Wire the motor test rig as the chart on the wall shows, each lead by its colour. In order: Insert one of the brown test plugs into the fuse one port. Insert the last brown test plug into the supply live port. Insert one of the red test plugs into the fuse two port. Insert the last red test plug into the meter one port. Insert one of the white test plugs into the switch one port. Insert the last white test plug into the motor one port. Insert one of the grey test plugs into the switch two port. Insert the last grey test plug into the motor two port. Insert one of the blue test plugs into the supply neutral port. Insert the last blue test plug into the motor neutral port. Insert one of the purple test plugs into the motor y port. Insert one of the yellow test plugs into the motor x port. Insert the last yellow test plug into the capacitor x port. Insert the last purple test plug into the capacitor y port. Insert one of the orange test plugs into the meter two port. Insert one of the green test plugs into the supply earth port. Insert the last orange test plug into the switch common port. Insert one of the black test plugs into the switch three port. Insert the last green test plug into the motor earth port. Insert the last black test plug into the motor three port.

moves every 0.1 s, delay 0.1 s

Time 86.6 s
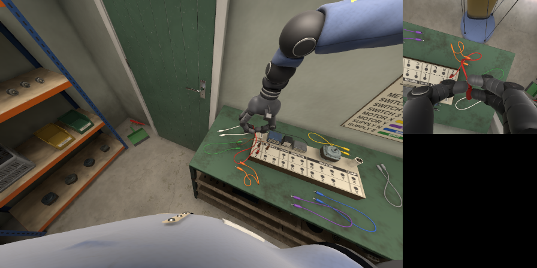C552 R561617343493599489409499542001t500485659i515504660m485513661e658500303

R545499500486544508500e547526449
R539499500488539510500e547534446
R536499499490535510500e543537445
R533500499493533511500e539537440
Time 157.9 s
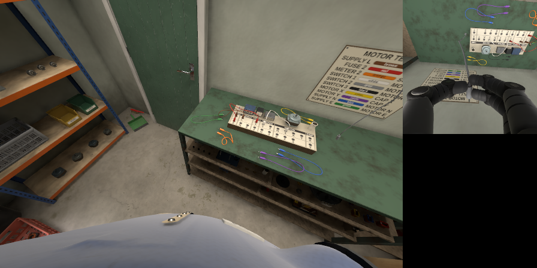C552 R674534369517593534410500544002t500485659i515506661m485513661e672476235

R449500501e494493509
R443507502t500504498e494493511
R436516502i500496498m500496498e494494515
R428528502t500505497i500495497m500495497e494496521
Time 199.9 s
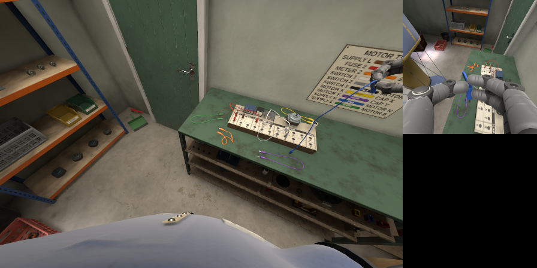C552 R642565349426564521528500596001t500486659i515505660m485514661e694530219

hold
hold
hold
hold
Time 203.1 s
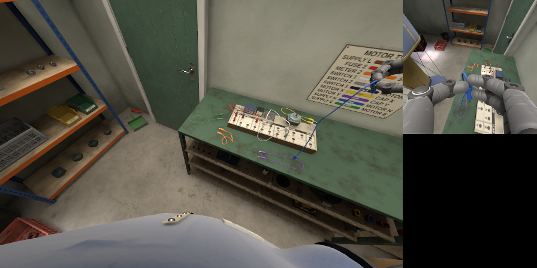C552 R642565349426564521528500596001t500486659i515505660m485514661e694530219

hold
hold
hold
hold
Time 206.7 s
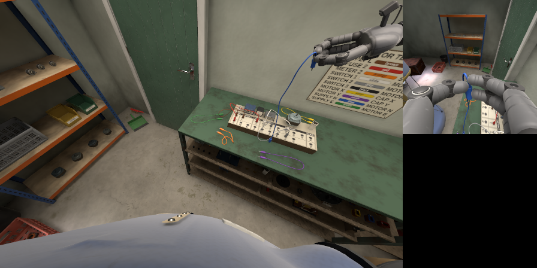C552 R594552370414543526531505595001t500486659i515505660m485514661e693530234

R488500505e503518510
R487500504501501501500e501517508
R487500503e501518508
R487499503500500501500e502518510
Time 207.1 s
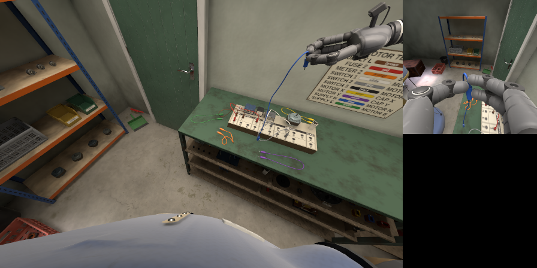C552 R589553372413542526531505595001t500486659i515505660m485514661e694537239

R487500504500500502500e500519511
R487501504e499519511
R487501504500500501500e500518511
R487500504e499517512
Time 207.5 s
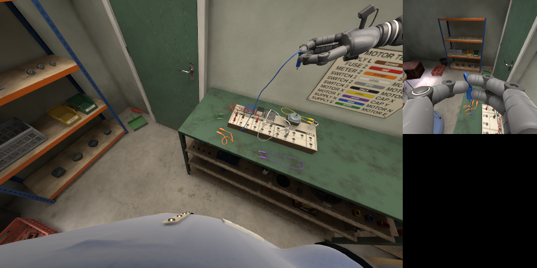C552 R584554374412540526531506595001t500486659i515505660m485514661e694544245

R487500504500500501500e500517511
R487500504501500502500e499517509
R487500504e498519511
R487500504500500501500e498517512
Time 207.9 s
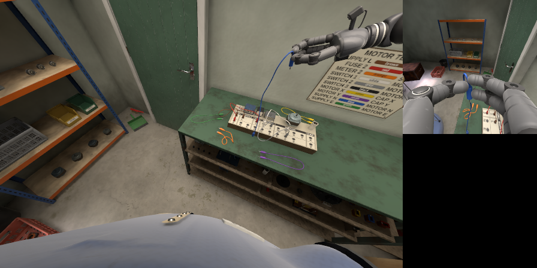C552 R579554377411538526531506595001t500486659i515505660m485514661e693552251

R487501504e497517512
R485501504500500501500e497518513
R479502507500501502500e495526519
R474504510500501503500e492532524
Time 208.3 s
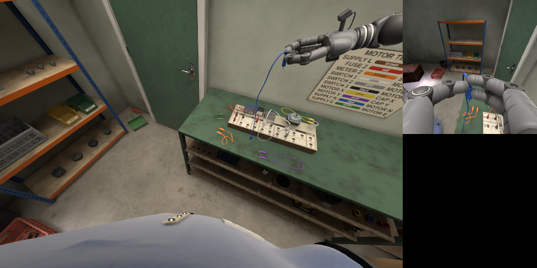C552 R573555379411537526531507595001t500486659i515505660m485514661e691560259

R472506512501500503500e489535526
R471505511501500502500e488531526
R470505510500500502500e487529525
R466508513500501503500e484532528
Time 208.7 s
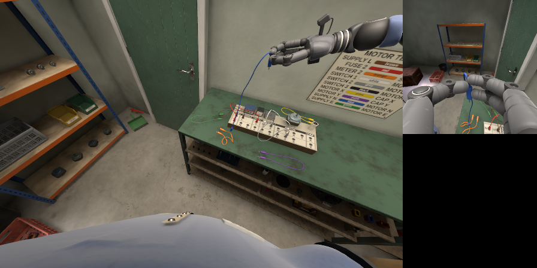C552 R561558384410533526531508595001t500486659i515505660m485514661e685574271

R453516522501501505500e479534534
R444525527501501507500t500504498e476536534
R448531528501504507500
R459535524501507507500t500505497i500497498m500495497
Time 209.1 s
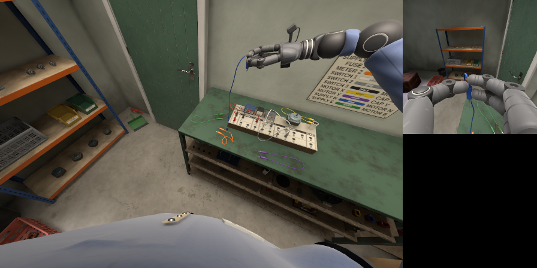C552 R540567395407526528531510595001t500486659i515505660m485514661e675589287

R470537518501510506500t500506497i500496498
R481539516501512506500m500494497
R490543514502513505500t500507496
R499546512502514505500e497535476
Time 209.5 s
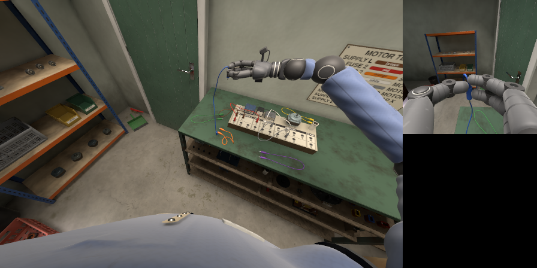C552 R529584404411517541543512589001t500486659i515505660m485514660e669607285

R510547510502514504500
R519549508501515503500
R526548505501516502500
R531548503501516500500e506519460
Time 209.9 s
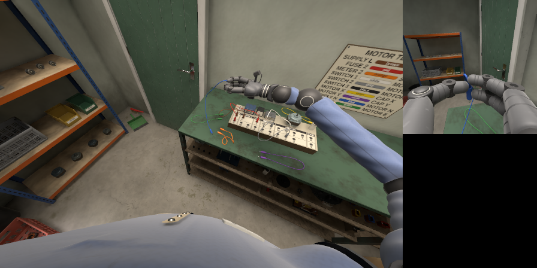C552 R535605409420512559561513578001t500486659i515505660m485514660e669619271

R536548501500515500500
R537547500500515500500
R535547499500515500500
R532546499500514500500e499515468
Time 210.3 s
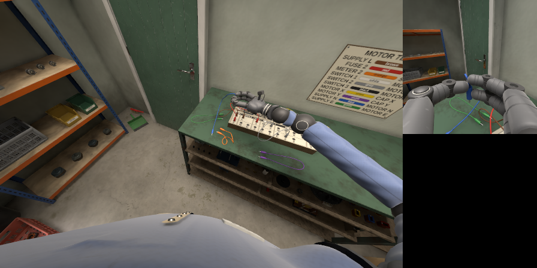C552 R552627411436512576577513563001t500486659i515505660m485514660e671627255

R527546500500513500500e497516473
R524544500501513500500e494518477
R519538499501512500500
R515532499500509500500
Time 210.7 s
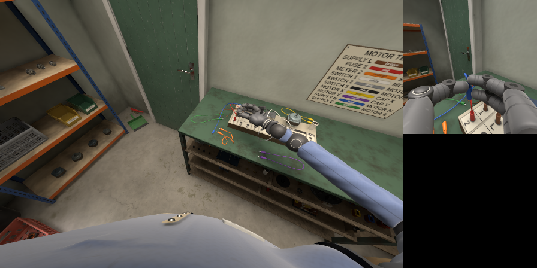C552 R564647411451512586587513547001t500486659i515505660m485514660e668634246

R511527500500506500500
R509522500500504499500t500505497i500497498m500495498
R505517499t500503498i500498499m500496498
R501510500
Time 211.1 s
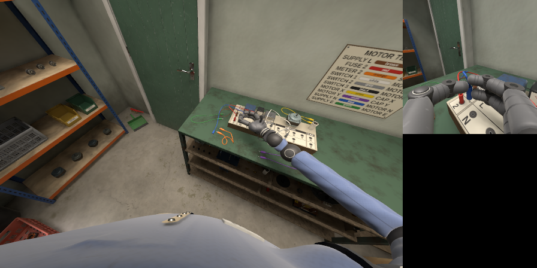C552 R570659412458512590591513540001t500486659i515505660m485514660e666639242

R499504499
R499500499
hold
hold
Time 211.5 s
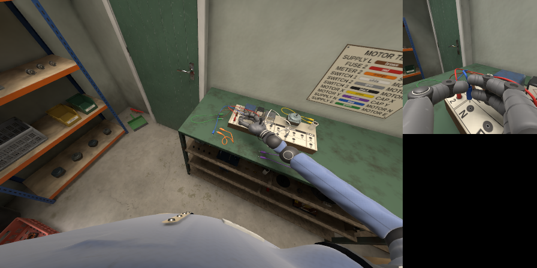C552 R570662411458512590591513540001t500486659i515505660m485514660e665639242

hold
hold
R498498501
hold
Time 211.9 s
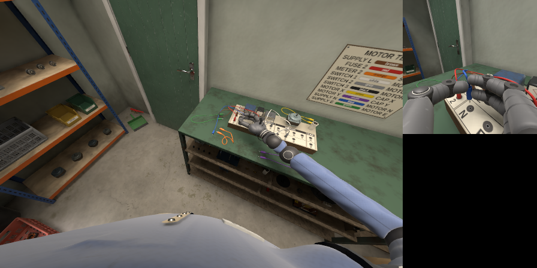C552 R570662412458513590591513540001t500486659i515505660m485514660e665639242

R499499500
hold
hold
R500504496500500499500
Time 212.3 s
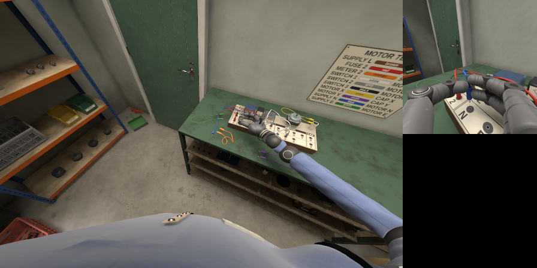C552 R570662412458512590591513540001t500486659i515505660m485514660e665639242

R501509494500500498500
R500508496
R498504500
R497503503
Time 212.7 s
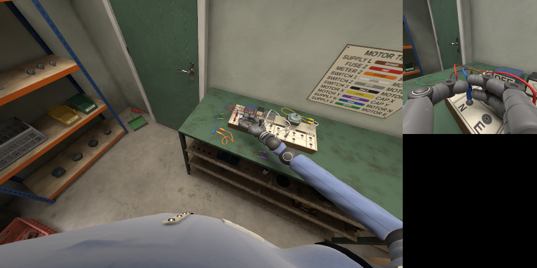C552 R570665411458513590591511540001t500486659i515505660m485514660e664640241

R497502503e500499505
R497502501e501498503
R499502500
R499502499
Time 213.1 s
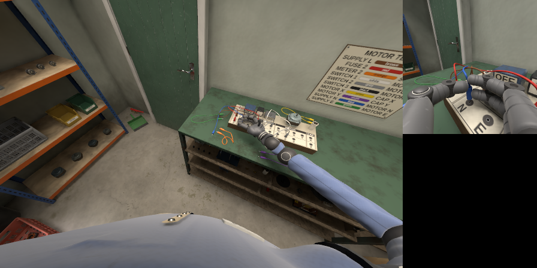C552 R570667412458513590591511540001t500486659i515505660m485514660e664640243

R499502498
hold
Rt500504498
hold
Rt500505497i500497498m500495498
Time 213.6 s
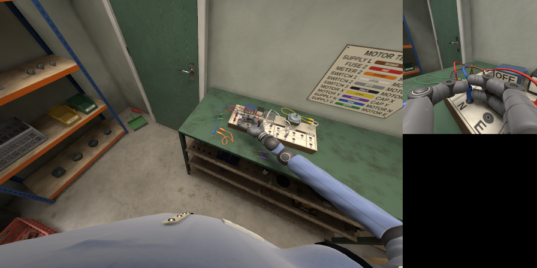C552 R570668412458513590591511540001t500486659i515505660m485514660e664641242

Rt500507496i500495497m500494497
R499500499t500512493i500492495m500490495
R499501499t500516490i500489493m500486493
R499503499i500489493
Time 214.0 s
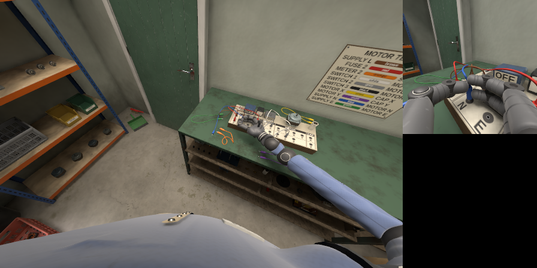C552 R570668412458513590591511540000t500486659i515504659m485514661e664641242

R499504499
R498506499t500516489i500489493
R498508499
R498507499m500485492
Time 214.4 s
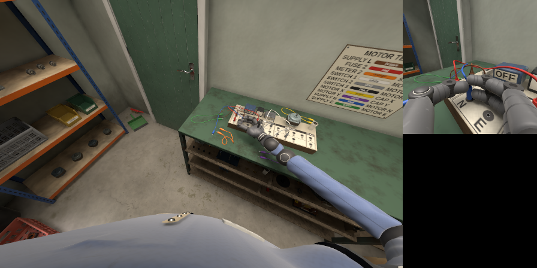C552 R570670412458513590591511540000t500487659i515503659m485514661e663642242

R498505499
hold
R498505498499500500500
hold
hold
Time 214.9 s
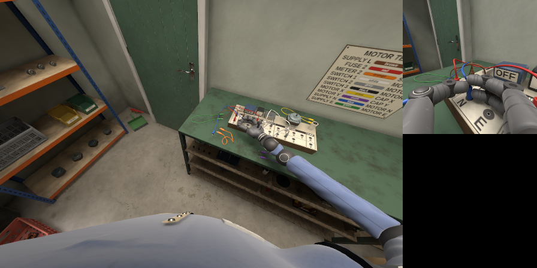C552 R570670412459513590591511540000t500487659i515503659m485514661e663642243

R499502498t500514491i500492495m500487493
R499499498t500505495i500502498m500495496
R499498498t500495499i500513500m500504498
R499498497t500491501i500517501m500507499
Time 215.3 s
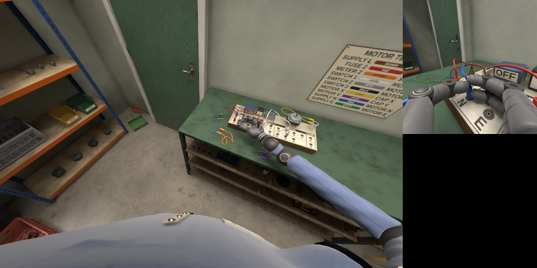C552 R570670412458514590591512540002t500486658i515507658m485514660e663641242

Rt500490501i500516502m500507500
R500497497t500494500i500509501
Rt500498499i500503500m500502500
Rt500501499
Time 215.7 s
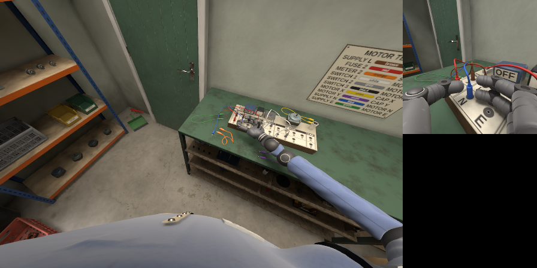C552 R570670411458514590591512540021t500478658i515521660m485521660e664641241

Rt500501500i500499500
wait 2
R500498496
R502496492
R506492483
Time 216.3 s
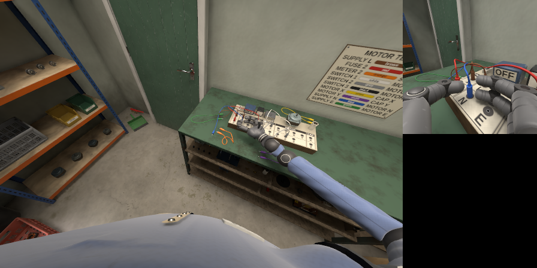C552 R571669409459514590591512540020t500478659i515521660m485521660e665640240

R509486474499499499500
R506476469495498497500
R500468471491495495500
R493472483489490493500
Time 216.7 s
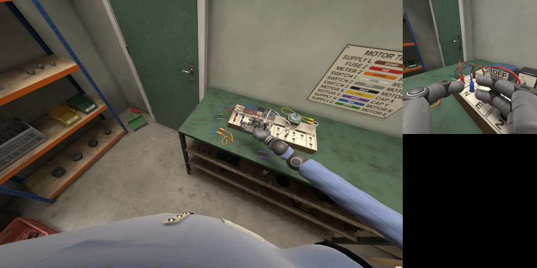C552 R573660397456522587590511542020t500478659i515520660m485521660e674628233

R488480494489486491500
R487482499489484491500
R488483499488484491500
R490486499489482490500
